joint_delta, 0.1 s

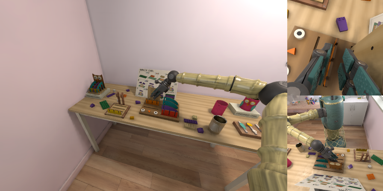R joints 111 53 68 99 118 52 -29, 824 -199 121, 24 52 -82, 91 -42 -1, 24. Torso joints 481. Base. Head -8 33. Camera 139 -13 571, 83 -11 -54, -14 -99 0

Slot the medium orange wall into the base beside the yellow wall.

R491497492504486483502500 B500500500
